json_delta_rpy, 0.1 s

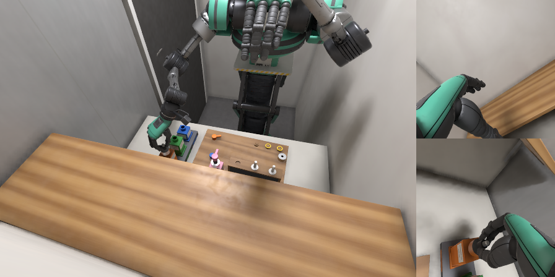R 569 -319 187, 1 -1 -100, 76 -64 2, 10, tips 15 34 124, 23 60 125, 6 57 125, -10 41 57, -22 41 52. L 582 2 624, 50 0 -87, -87 0 -50, 96, tips 15 12 123, 21 -106 124, 4 -106 125, -13 -107 122, -28 -104 102. Base. Camera 980 46 855, -57 -23 -78, -28 96 -8

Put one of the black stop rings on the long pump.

{"right": {"position": {"x": 0.0, "y": 0.0, "z": -0.9}, "grip": 0.00, "thumb": {"thumb_x": 0.0, "thumb_y": -4.0, "thumb_z": 1.0}, "index": {"index_x": 0.0, "index_y": 1.0, "index_z": 0.0}, "middle": {"middle_x": 0.0, "middle_y": 1.0, "middle_z": 1.0}}}
